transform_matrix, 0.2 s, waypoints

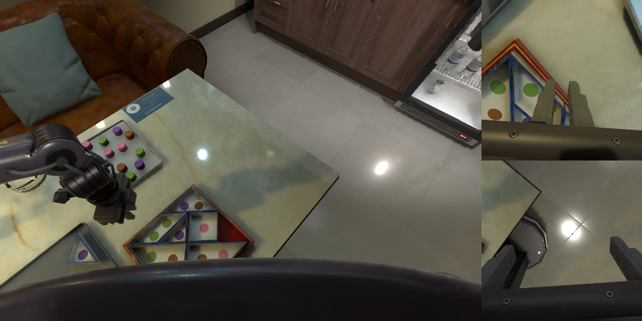R 457 -437 485, 0 0 -100, 0 -100 0, 110. L 334 290 89, 0 0 -100, 100 5 0, 14. Base. Camera 123 -1 695, 52 -1 -86, -2 -100 0
right matrix: 1.000 0.002 0.005 0.457 0.002 -1.000 -0.002 -0.437 0.005 0.002 -1.000 0.485; gripper: 0.110
left matrix: -0.052 0.999 -0.002 0.334 0.999 0.052 -0.002 0.290 -0.002 -0.002 -1.000 0.089; gripper: 0.014
base: 0.000 0.000 0.000

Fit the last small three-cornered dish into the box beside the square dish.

right matrix: 1.000 0.002 0.005 0.457 0.002 -1.000 -0.003 -0.437 0.005 0.003 -1.000 0.485
left matrix: 0.268 0.963 -0.003 0.310 0.963 -0.268 -0.002 0.329 -0.002 -0.003 -1.000 0.088
